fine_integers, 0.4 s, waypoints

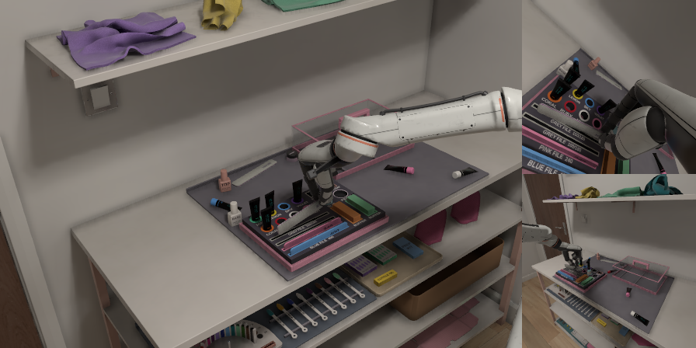R 676 83 113, 2 -17 -98, 87 -48 10, 0, tips 21 53 176, 24 72 178, 9 64 89, -15 61 80, -31 59 72. Base. Camera 153 1185 931, 45 -72 -52, -86 -51 -5
67622,8335,11347,25715,15035,-1022,0,2131,5275,17629,2431,7210,17812,916,6402,8933,-1466,6130,7954,-3115,5940,7226,0,0,0

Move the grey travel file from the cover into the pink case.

67865,8723,11153,25581,15154,-630,0,2328,6769,17149,2628,5705,17265,917,6405,8924,-1502,6180,7916,-3045,5932,7225,-9,0,2
